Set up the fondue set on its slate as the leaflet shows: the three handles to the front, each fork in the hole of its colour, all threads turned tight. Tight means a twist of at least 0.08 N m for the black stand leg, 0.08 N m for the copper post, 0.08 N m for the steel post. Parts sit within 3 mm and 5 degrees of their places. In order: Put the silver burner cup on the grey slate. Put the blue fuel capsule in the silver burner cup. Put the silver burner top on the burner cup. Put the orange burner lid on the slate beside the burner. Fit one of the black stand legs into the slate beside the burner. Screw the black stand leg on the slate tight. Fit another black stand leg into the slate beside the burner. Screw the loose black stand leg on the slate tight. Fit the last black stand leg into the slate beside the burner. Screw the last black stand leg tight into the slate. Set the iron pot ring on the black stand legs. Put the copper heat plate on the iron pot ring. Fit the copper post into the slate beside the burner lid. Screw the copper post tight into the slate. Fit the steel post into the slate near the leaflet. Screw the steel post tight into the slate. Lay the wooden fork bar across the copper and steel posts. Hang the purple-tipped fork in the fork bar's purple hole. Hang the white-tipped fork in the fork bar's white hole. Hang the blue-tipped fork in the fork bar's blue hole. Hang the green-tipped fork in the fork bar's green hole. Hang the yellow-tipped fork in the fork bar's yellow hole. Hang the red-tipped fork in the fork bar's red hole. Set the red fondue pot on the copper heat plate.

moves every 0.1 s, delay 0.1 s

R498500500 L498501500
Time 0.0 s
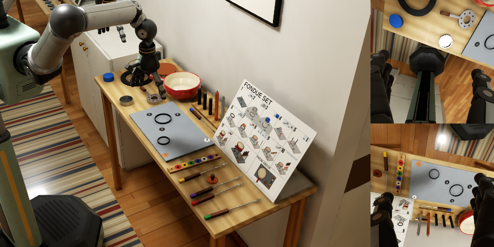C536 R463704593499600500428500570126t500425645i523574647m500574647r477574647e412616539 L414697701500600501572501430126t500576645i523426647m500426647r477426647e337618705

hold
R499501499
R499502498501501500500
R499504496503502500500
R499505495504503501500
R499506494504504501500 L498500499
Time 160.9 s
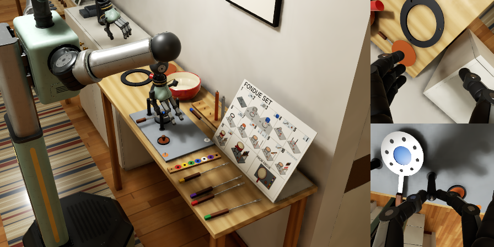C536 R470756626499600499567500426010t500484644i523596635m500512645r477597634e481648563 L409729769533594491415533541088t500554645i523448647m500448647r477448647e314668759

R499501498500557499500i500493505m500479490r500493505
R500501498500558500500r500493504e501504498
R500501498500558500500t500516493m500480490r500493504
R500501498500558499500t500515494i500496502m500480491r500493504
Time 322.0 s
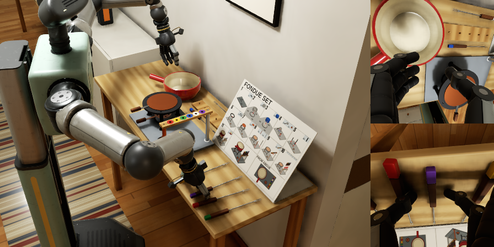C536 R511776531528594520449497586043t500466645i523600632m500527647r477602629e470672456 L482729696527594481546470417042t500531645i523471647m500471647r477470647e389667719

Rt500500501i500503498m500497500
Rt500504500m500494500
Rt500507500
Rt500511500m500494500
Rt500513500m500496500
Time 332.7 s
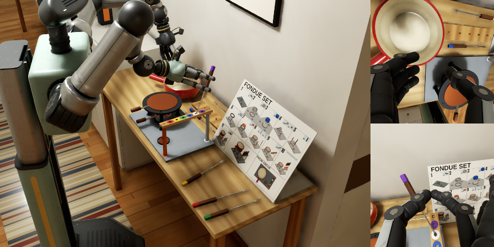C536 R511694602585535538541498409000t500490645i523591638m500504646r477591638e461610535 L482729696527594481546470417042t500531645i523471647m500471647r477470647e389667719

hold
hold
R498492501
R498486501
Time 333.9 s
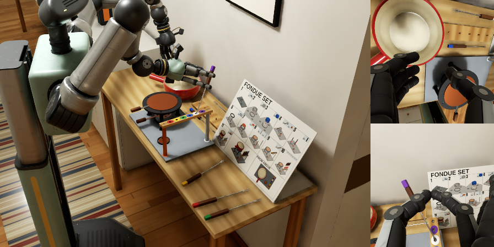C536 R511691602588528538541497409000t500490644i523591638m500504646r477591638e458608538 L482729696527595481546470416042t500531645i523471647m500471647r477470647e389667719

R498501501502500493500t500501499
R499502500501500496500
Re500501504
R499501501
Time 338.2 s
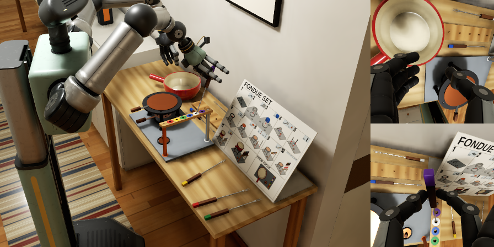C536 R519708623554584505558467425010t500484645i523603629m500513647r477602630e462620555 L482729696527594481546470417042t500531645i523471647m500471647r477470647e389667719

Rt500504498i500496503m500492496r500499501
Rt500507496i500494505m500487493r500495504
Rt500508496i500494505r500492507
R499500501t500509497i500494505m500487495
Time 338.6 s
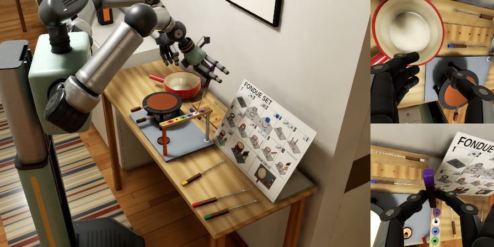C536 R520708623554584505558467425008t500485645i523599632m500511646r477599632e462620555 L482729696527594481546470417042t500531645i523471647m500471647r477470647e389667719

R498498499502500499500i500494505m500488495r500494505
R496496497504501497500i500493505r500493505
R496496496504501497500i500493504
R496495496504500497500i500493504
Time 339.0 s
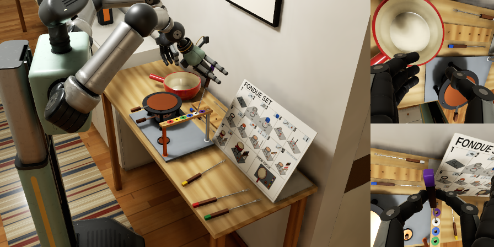C536 R519707622556583507556469424008t500485645i523592638m500511646r477591638e462619553 L482729696527594481546470417042t500531645i523471647m500471647r477470647e389667719

R494492496506500496500i500493504r500497502
R493488493509500495500i500493504r500497502
R492485490511500493500i500493504
R490483488512501492500i500494503
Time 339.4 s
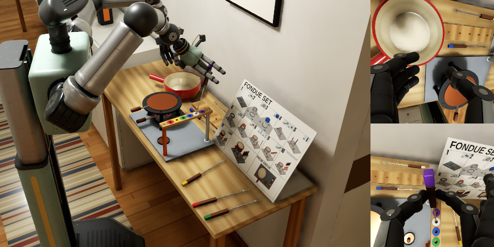C536 R517703619561578516555474420008t500485645i523583642m500511646r477588641e463616545 L482729696527594481546470417042t500531645i523471647m500471647r477470647e389667719

R490483489511501493500
R491486490509500494500
R492487490509500494500
R491487489509500494500
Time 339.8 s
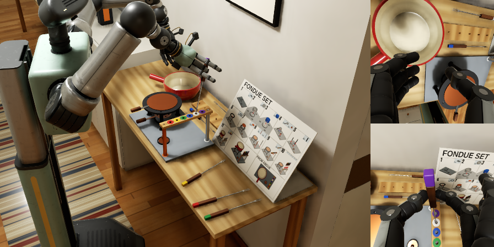C536 R514696614568569526552481417008t500485645i523579645m500511646r477587641e462611534 L482729696527594481546470417042t500531645i523471647m500471647r477470647e389667719

R490487487510500494500e497493468
R488487484511501493500
R485487480512501492500
R485487478514500491500
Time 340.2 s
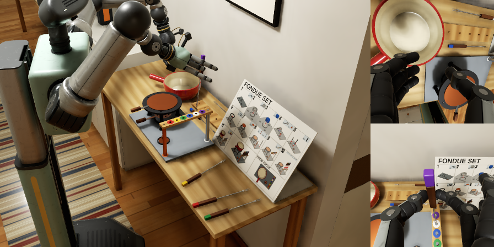C536 R510689607575555537550490414008t500485645i523579645m500511646r477587641e460607525 L482729696527594481546470417042t500531645i523471647m500471647r477470647e389667719

R493494486512500493500
R503502496508501495500
R509506503
R510505505
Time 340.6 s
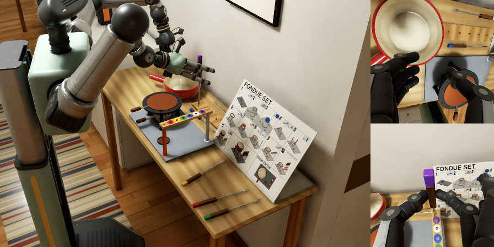C536 R508687601579542544549499413008t500485645i523579645m500511646r477587641e459606519 L482729695527594481546470417042t500531645i523471647m500471647r477470647e389667719

R506503503
hold
hold
hold
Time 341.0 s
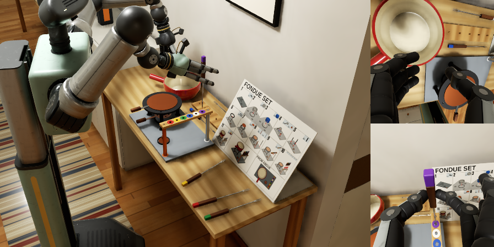C536 R512688602580542544549499413008t500485645i523579645m500511646r477587641e462608519 L482729696527594481546470417042t500531645i523471647m500471647r477470647e389667719

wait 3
R497500502
hold
hold
R498501502
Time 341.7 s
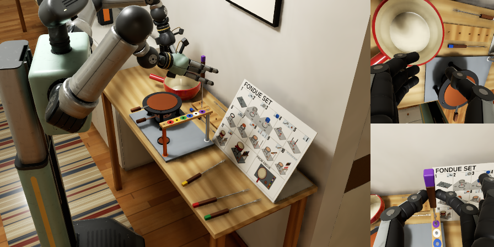C536 R511688603580542544549499413008t500485645i523579645m500511646r477587641e462608519 L482729696527594481546470417042t500531645i523471647m500471647r477470647e389667719

hold
R499502502
R499504501501499499500
R499506501
R498506501
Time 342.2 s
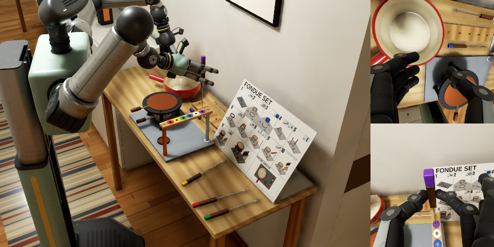C536 R512689603579541545549500413008t500485645i523579645m500511646r477587641e462609519 L482729696527594481546470417042t500531645i523471647m500471647r477470647e389667719

R498506501
R498507501
R498507501
R499506501500499500500
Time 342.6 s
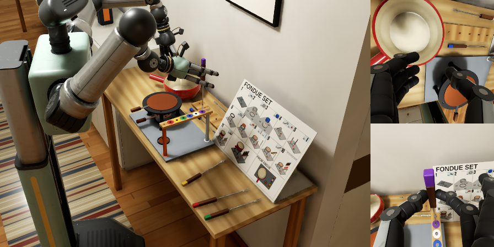C536 R512691602579541545550500413008t500485645i523579645m500511646r477587641e464610520 L482729696527594481546470417042t500531645i523471647m500471647r477470647e389667719

R499506502
R498506501
R497505502
R497503502
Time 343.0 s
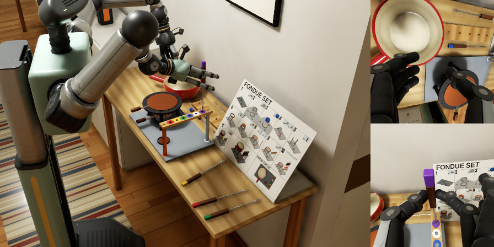C536 R512694602579541546550500414008t500485645i523579645m500511646r477587641e465611520 L482729696527594481546470417042t500531645i523471647m500471647r477470647e389667719

hold
hold
hold
hold
R498507501e505504493
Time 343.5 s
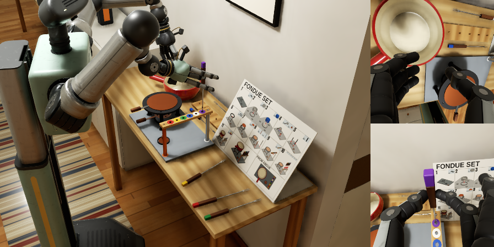C536 R512695602579541546550500414008t500486645i523579645m500511646r477587641e466611521 L482729696527594481546470417042t500531645i523471647m500471647r477470647e389667719

R498515501500501500500e508507498
R498520501e511511501
R498522502e513513501
R497528502e516517505
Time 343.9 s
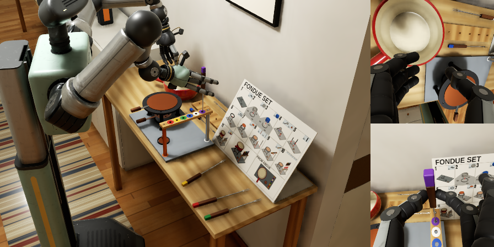C536 R512701602579541545550500413008t500486645i523579645m500511646r477587641e467613525 L482729696527594481546470417042t500531645i523471647m500471647r477470647e389667719

R497536501e518522509
R497539501e519525511
R497540501e519527511
R496536501e517525509
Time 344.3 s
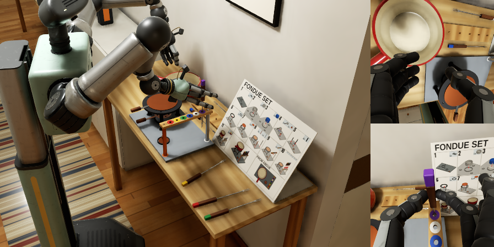C536 R512716602579541545550500413008t500486645i523579645m500511646r477587641e473621534 L482729696527594481546470417042t500531645i523471647m500471647r477470647e389667719

R496531501
R496518501
hold
hold
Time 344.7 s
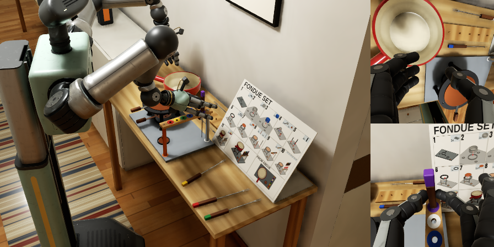C536 R512726602579541545550500413008t500486645i523579645m500511646r477587641e477631541 L482729696527594481546470417042t500531645i523471647m500471647r477470647e389667719

hold
R497501502
R497502502
R496505502499500500500
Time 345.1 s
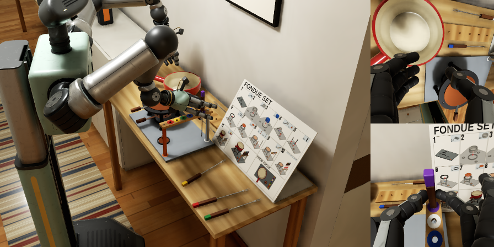C536 R512726602579541545550500413008t500486645i523579645m500511646r477587641e477631541 L482729696527594481546470417042t500531645i523471647m500471647r477470647e389667719

R496506502
R496505502
hold
hold
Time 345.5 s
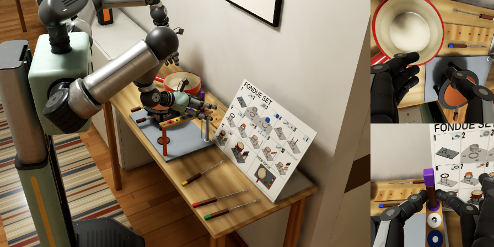C536 R511727603579541545550500413008t500486645i523579645m500511646r477587641e478632542 L482729696527594481546470417042t500531645i523471647m500471647r477470647e389667719

hold
R497503501t500504498m500494498 L502501485
R497504501t500499500m500499500 L506501469499500499500
Rm500501500 L507501465499500498500
Rt500499500 L505501470
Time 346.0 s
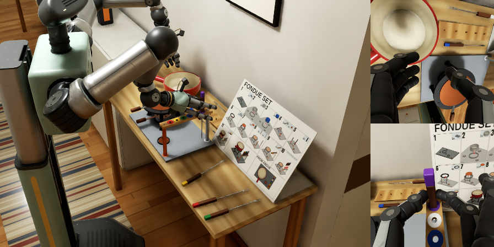C536 R511727603579541545550500413009t500485645i523579645m500512647r477587641e478633542 L483729689527594481546470417042t500531645i523471647m500471647r477470647e391665719

Rt500499500m500501500 L502501483
Rt500499500m500501500
Rt500495500i500502499m500505500r500501499
R495500501i500512493r500508494
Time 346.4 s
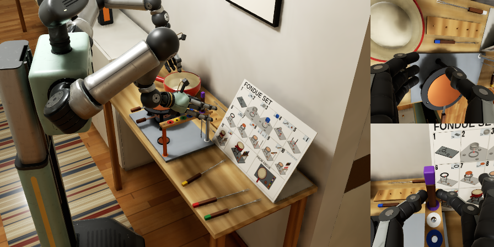C536 R512728602579541545550500413012t500484645i523579645m500513647r477587641e478633543 L485729680528594481546469417042t500531645i523471647m500471647r477470647e393664719

R489496497i500516491r500509494
R483492493t500499500i500516490r500511492
R483487494i500512491r500510492
R486480496i500509493r500506495
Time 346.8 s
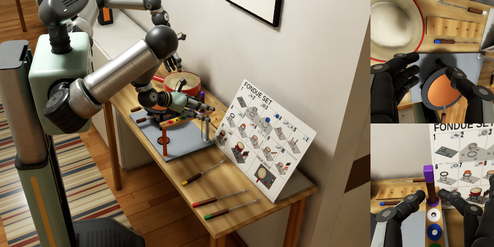C536 R509727601579541545550500413020t500479645i523591638m500518647r477594636e477632544 L485729680528594480546469417042t500531645i523471647m500471647r477470647e393664719

R492465498
R501454501r500504496
R518461509i500501499e501483439
R532477515e510501446
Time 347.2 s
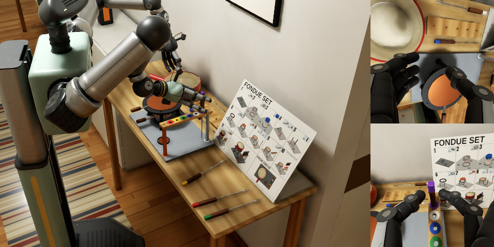C536 R507711599579541545549499413021t500480645i523602630m500518647r477601631e472621535 L485729681528594480546468417042t500531645i523471647m500471647r477470647e393664719

R535493515r500504496
R527505512i500502498r500504496
R513506508
hold
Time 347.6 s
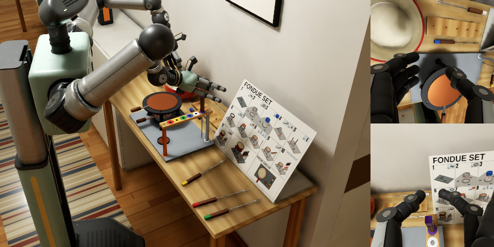C536 R520707605579541545550499413021t500480645i523601631m500518647r477599632e476623523 L486729680528594480546469417042t500531645i523471647m500471647r477470647e393664719

hold
hold
hold
hold
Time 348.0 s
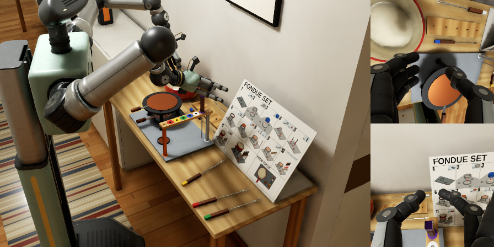C536 R521707605579541545550499413021t500480645i523601631m500518647r477599632e477624523 L485729681528594480546469417042t500531645i523471647m500471647r477470647e393664719

R498501501 L500501501
R498501501
hold
R498501501
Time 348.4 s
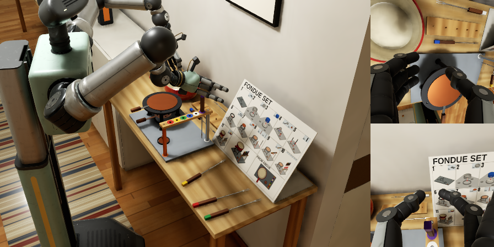C536 R521707605579541545550500413021t500480645i523601631m500518647r477599632e477624522 L486729680528594480546469417042t500531645i523471647m500471647r477470647e393664719

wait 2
Rt500497501i500501499m500503501r500503498
Rt500484505i500495504m500516504r500497503
Rt500464505i500484511m500536504r500489508
Rt500454501i500477513m500540501r500480512
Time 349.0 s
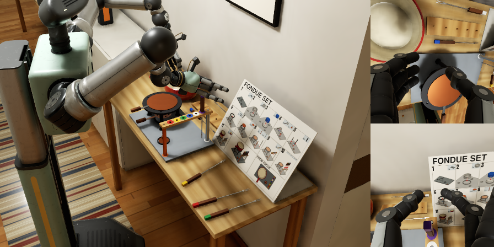C536 R521707605579541545550500413036t500473648i523597634m500526650r477599633e477624522 L486729680528594480546469417042t500531645i523471647m500471647r477470647e393664719

Rt500459497i500481510m500539497r500482511
Rm500527495r500484508
Rt500484495i500495501
Rt500491496
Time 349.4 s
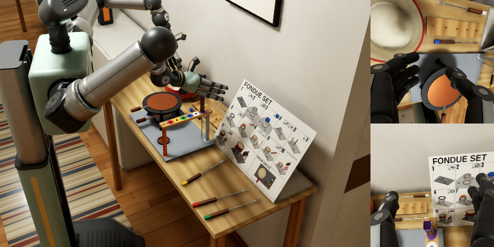C536 R521707605579541545550500413122t500430647i523575646m500570648r477578645e477624522 L486729680528594480546469417042t500531645i523471647m500471647r477470647e393664719

Rt500494498i500499500
Rt500497499 B501504500
B506515501
B512529501
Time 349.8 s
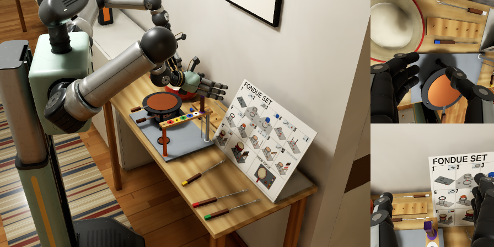C536 R521707605579541545550500413126t500424645i523574647m500574647r477575647e477624523 L486729681528594480546469417042t500531645i523471647m500471647r477470647e393664719

B517542501
B519549501
B519547503
B517541503
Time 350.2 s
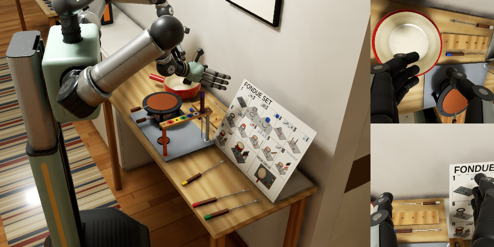C536 R526708628579541545550499414126t500424645i523574646m500574647r477575647e480624541 L490730703528594480546468417042t500531645i523471647m500471647r477470647e396664737

B512529502
R498501495 B506515501
hold
hold
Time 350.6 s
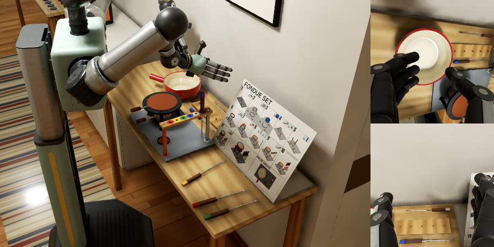C536 R528707639579541546550499414126t500424645i523574647m500574647r477575647e484624554 L492730714528594480546468417042t500531645i523471647m500471647r477470647e399664751

hold
hold
hold
hold
